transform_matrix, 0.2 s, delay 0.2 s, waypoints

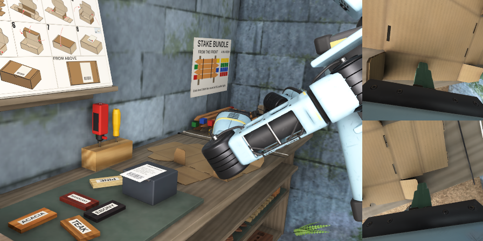R 431 -220 42, 18 -4 -98, -12 -99 1, 0. L 456 -28 17, 16 -30 -94, -13 -95 28, 0. Base. Camera -92 1075 466, 56 -79 -23, -81 -59 6
right matrix: 0.977 -0.122 0.178 0.431 -0.117 -0.992 -0.036 -0.220 0.181 0.015 -0.983 0.042; gripper: 0.000
left matrix: 0.978 -0.132 0.165 0.456 -0.078 -0.952 -0.297 -0.028 0.196 0.277 -0.941 0.017; gripper: 0.000
base: 0.000 0.000 0.000

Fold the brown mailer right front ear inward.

right matrix: 0.977 -0.107 0.185 0.437 -0.118 -0.992 0.049 -0.174 0.178 -0.069 -0.982 0.063
left matrix: 0.978 -0.131 0.160 0.455 -0.080 -0.953 -0.293 -0.030 0.191 0.274 -0.943 0.013
